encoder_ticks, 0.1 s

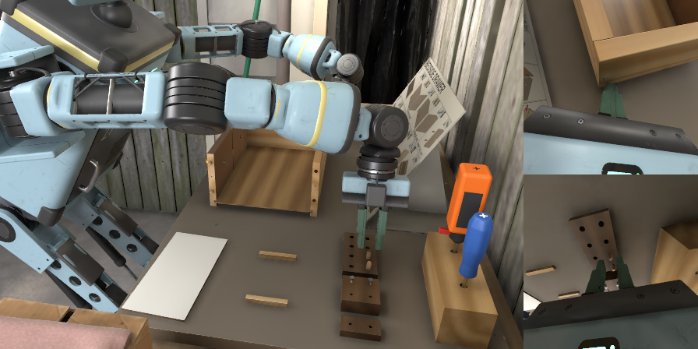R joints 131 11 -125 44 -72 81 -62, 689 -240 76, 1 -25 -97, 100 0 1, 20. L joints 121 41 -102 65 133 -84 79, 576 244 69, -28 -53 -80, -88 48 -1, 0. Torso joints 347. Base. Camera 618 -916 551, -16 87 -46, 98 18 0
3543,2178,622,2551,1228,2973,1345,20,3427,2511,884,2783,3556,1093,2947,0,347,0,0,2048

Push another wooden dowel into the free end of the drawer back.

3522,2184,650,2551,1197,2972,1351,20,3429,2513,884,2785,3556,1092,2948,0,346,0,0,2048
